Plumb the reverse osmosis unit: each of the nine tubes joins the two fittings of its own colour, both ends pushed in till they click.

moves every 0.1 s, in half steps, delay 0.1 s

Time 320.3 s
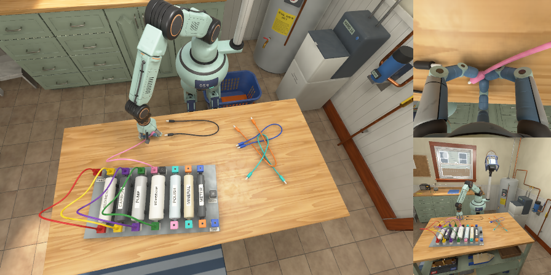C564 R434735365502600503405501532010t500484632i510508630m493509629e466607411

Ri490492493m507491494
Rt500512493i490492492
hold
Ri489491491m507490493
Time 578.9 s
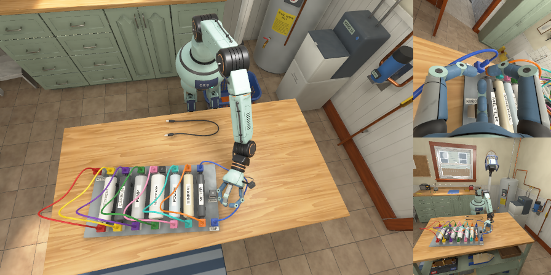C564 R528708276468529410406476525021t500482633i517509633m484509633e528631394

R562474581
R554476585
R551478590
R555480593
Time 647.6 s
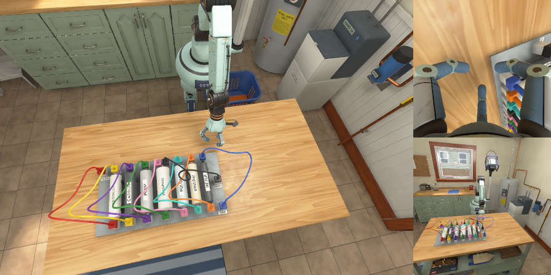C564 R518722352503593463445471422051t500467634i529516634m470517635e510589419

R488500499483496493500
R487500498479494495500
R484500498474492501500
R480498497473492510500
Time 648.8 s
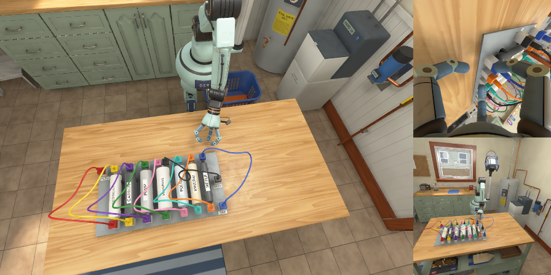C564 R507721349482569430480428434051t500467634i529516634m470517635e514593414

hold
hold
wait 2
Rt500512503i496498503m504498503
Rt500528509i493498514m506497513
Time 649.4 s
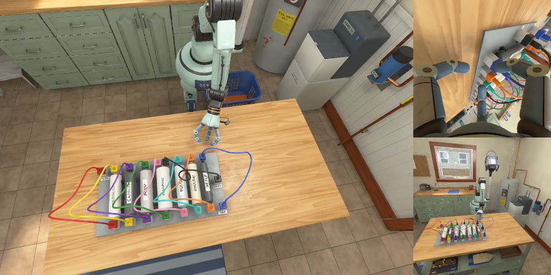C564 R506721349480567429482426435050t500467635i529516635m470517635e514594414

Rt500544505i488497519m510494519
Rt500552493i490499516m508495516
Rt500539487i489497506m510493507
Rt500523487i492497501m507495501
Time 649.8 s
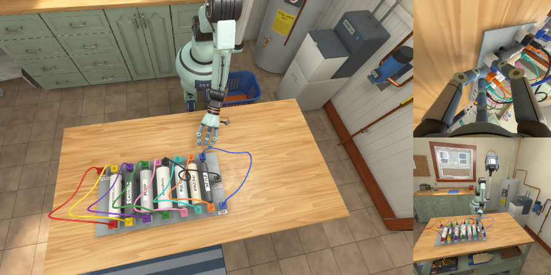C564 R506721349480567429482426435028t500511642i522516654m475514654e514594414

Rt500507495m505497500
Rt500496503i495497497m505497497
Rt500488508i495495486m507496485
Rt500476513i498495467m505498467
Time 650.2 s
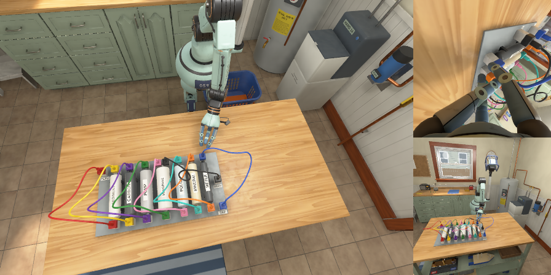C564 R506721349480567429482426435029t500531632i514513655m483509655e514594414

Rt500473512i506499460m496503459
Rt500478509i509503469m492506469
Rt500483508i503504481
Rt500494502i503503497m497503497
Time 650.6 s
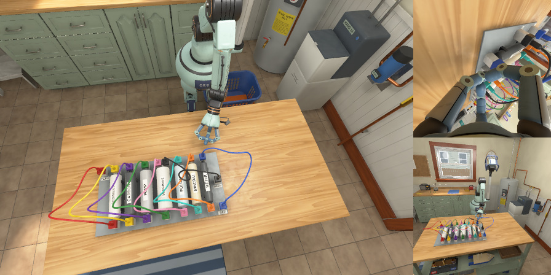C564 R506721349480567429482426435009t500506645i514507615m486507615e514594414

Ri501501498m499501498
R500502497
R497512488m500500498
R494524478
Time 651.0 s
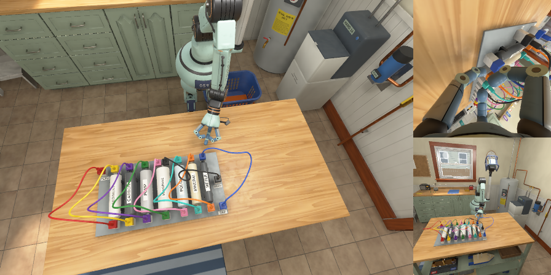C564 R506721349480567429482426435009t500500646i516509609m484510609e514594414

R490528470
R489526467
R491516466
R494504468
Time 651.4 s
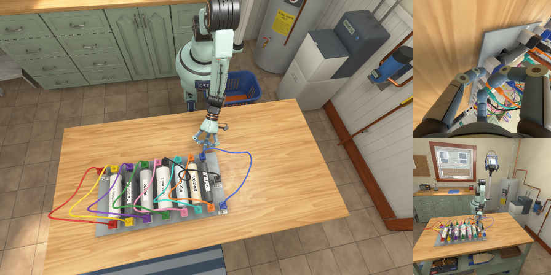C564 R504727342480567429482426435009t500500646i516509609m484510608e513600407

R495500476
R494498481
R497498483
R500500483500502500500
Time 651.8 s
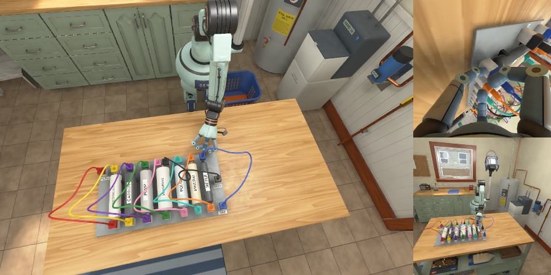C564 R503727338480568429482426435009t500500647i516509609m484510608e512601407

R501500478
R500500473498502499500
R499502467498504499500
R499502462t500503499
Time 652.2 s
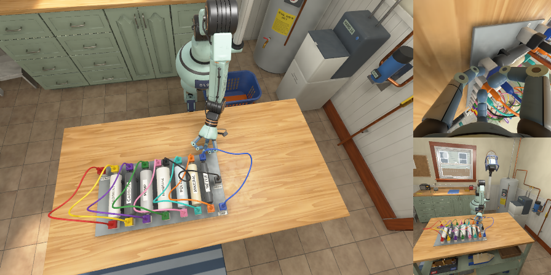C564 R503727337480568430481427434010t500498647i516509609m484510608e512601407

R501502456497502500500
R499504447496504502500t500504499
R500506440494504501500t500505499
R500508436
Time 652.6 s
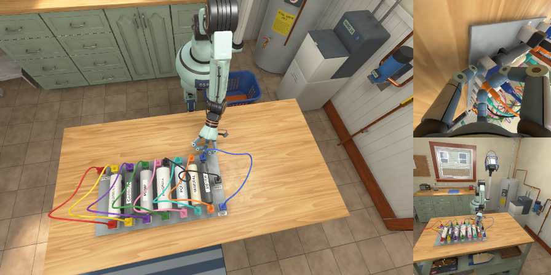C564 R503726336478569431480428434013t500493649i516509609m484510608e513601407

R500508430493502500500t500509498
R499510424492504501500t500511497
R498512422492504501500t500515495
R500510423490504500500t500520493
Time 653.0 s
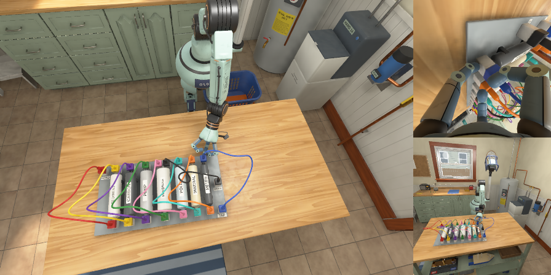C564 R503726333476570433478429433020t500484653i516509609m484510608e513602406

R501510428t500525491
R500510426487504500500t500527490
R498510426t500529488
R496510425486504502500t500532487
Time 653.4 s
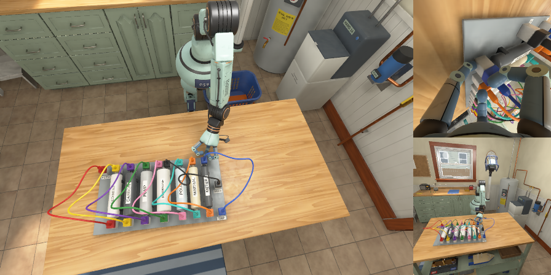C564 R504726329475572435476430432022t500481654i516509609m484510608e514603405

R500508487502500501500t500533485
R498506489500500500500t500534484
Rt500533482
Rt500532481
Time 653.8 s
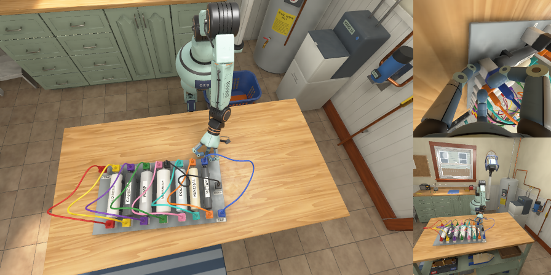C564 R504728329476575438476434429016t500490652i516509609m484510608e514602406

Rt500533480
Rt500533479
R496492482t500532478
R497492483t500532478
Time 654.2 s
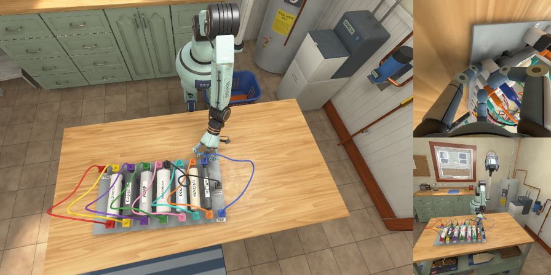C564 R505728330476574438476433430014t500493651i516509609m484510608e514603405

R496492485t500532477
R496490485t500532476
R498490486t500532475
R497490488t500532474
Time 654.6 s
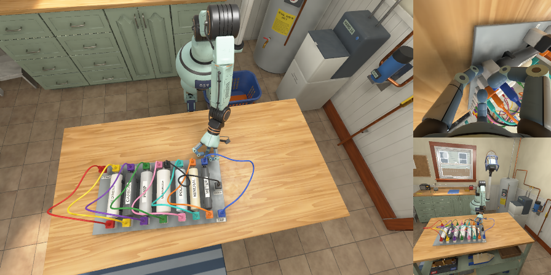C564 R505729330476574437476433430012t500496650i516509609m484510608e514604405

R497488488
R498488489t500531474
R498488489t500530475
R499486492493500502500t500529475
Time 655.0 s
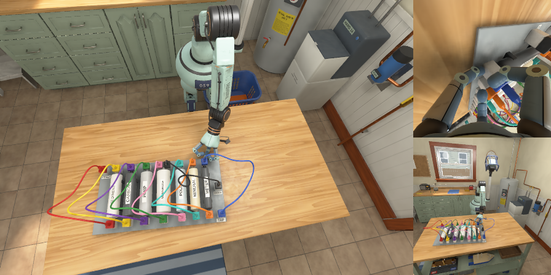C564 R505730330476574437476433430010t500499648i516509609m484510608e514604405

R498484499488496503500
R500482507483492503500
R502472507483492503500
R508476496485492504500t500514484
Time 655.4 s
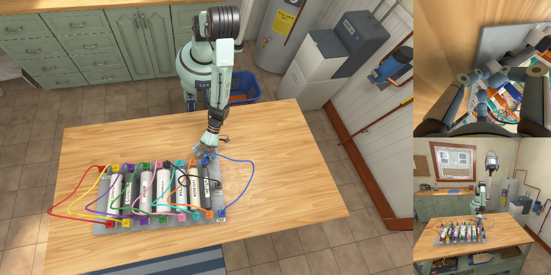C564 R504729332477570433478429433019t500515636i516509609m484510608e514604405

R506478489489494502500t500514485
R505478484t500513486
R503478475t500513487
R501480468t500513488
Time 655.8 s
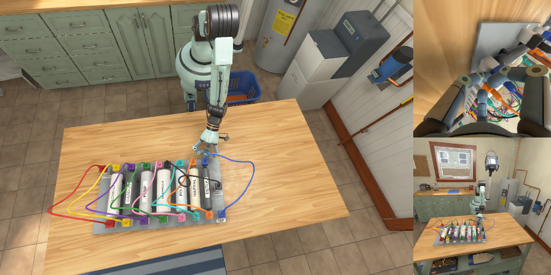C564 R505727331479566428481425436016t500511639i516509609m484510608e514603405

R499482462t500512490
R496484455t500512490
R495486449t500513490
R494488444t500514490
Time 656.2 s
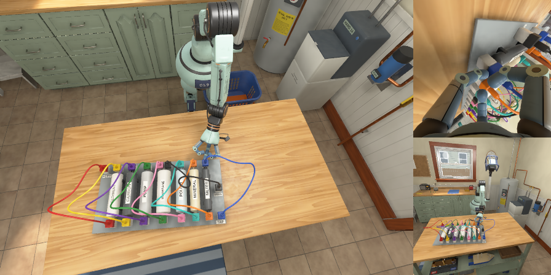C564 R505725329479567428481425436012t500505642i516509609m484510608e513603406

R493490442
R491490441t500517490
R488492442t500517490
R486494442
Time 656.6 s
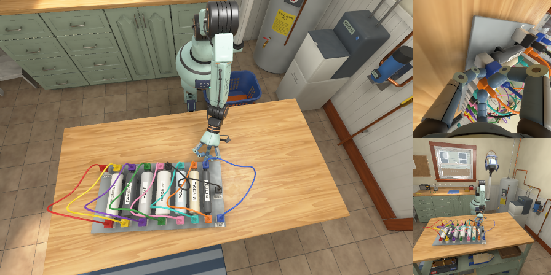C564 R506724326480567429482426435009t500500645i516509609m484510608e513603406

R486496442t500519489
R485498446t500519489
R487502458t500520490
R487504473
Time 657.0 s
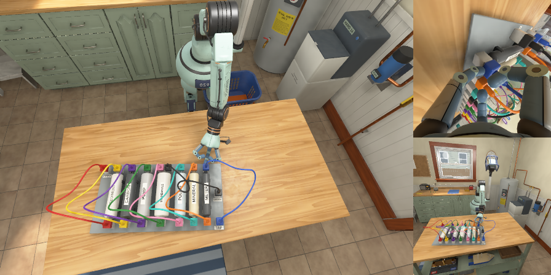C564 R506723324481567429482426435011t500497647i516509609m484510608e513603406

R490506490t500520489
R491508506
R492506521t500517489
R495502531t500513491
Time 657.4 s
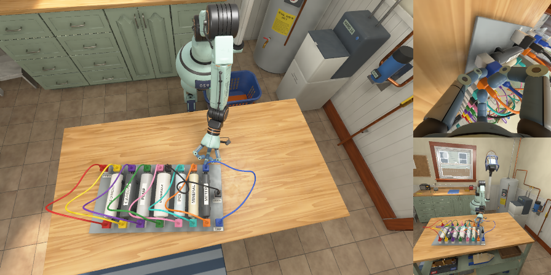C564 R506724324480566428482425436012t500505646i516509609m484510608e513603405

R495500531t500511491
Rt500503497
Rt500490506
Rt500488508
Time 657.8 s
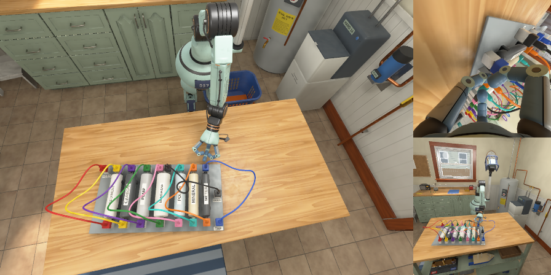C564 R505725329479565427482424438020t500517637i516509609m484510608e513603406

Rt500489507
Rt500492504
R504494511
R508488526t500497501
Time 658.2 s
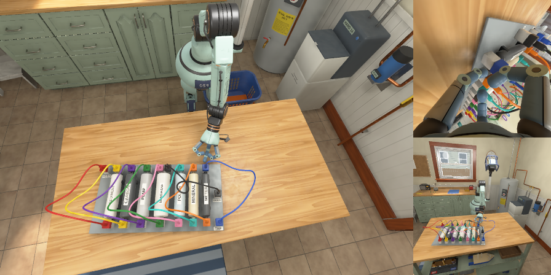C564 R505725328479565427482424438011t500503646i516509609m484510608e514603406

R505478544
R498462553
R488448560
R479440562
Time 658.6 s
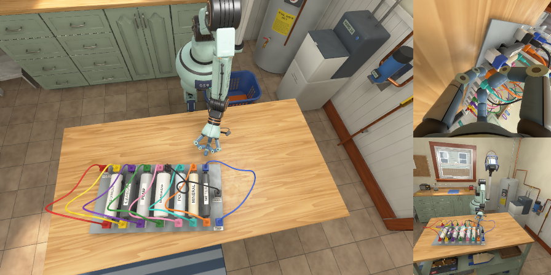C564 R506720337479565427482424438009t500500647i516509609m484510608e514597411

R478446551
R484460535
R489476522
R493488510
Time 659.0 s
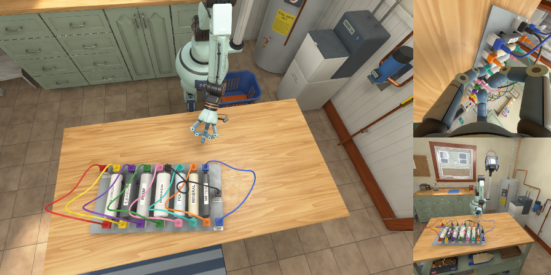C564 R502709348479565427482424438009t500500647i516509609m484510608e511586422

hold
R500498500
hold
hold
hold
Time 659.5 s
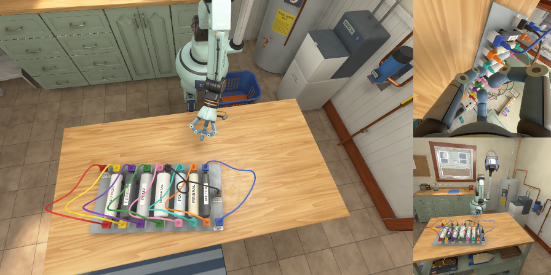C564 R501707349479565427482424438009t500500647i516509609m484510608e510584424

hold
hold
R498498499
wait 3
Rt500495502i501501505m499500505
Rt500473508i510506523m490505523
Rt500448507i532518537m468518537
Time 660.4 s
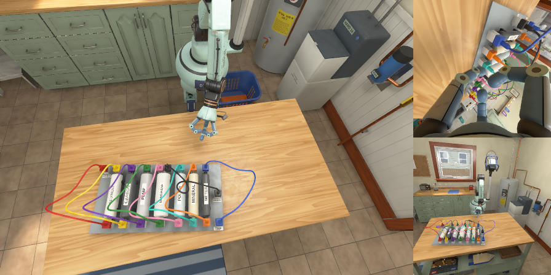C564 R501707349479565427482424438010t500499647i516510610m484510609e510584424

Rt500432499i546526531m454527531
Ri540523515m460524515
Rt500468492i525514502m476514502
Rt500487495i512507498m488507498
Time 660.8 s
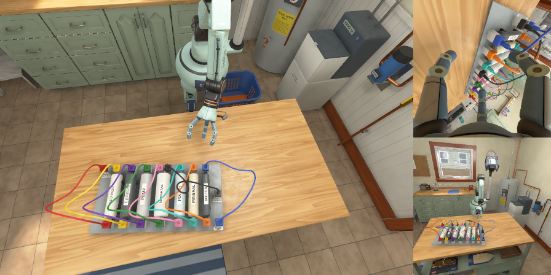C564 R501707349479565427482424438121t500431652i559534649m441534648e510584424

hold
hold
hold
hold
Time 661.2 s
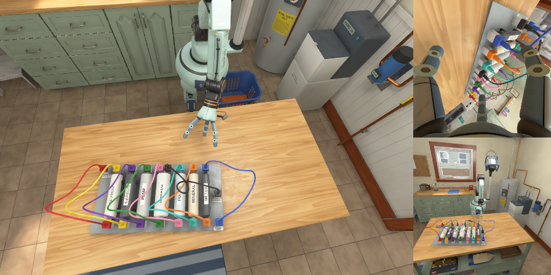C564 R501707349479565427482424438142t500419647i571541647m430541647e510584424

hold
hold
hold
hold
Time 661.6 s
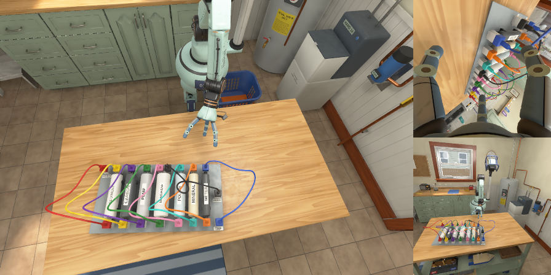C564 R501707349479565427482424438142t500418646i571541647m429541646e510584424

hold
hold
hold
hold
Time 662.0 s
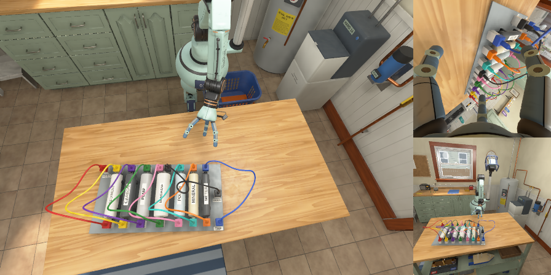C564 R501707349479565427482424438142t500418646i571541647m429541646e510584424

done
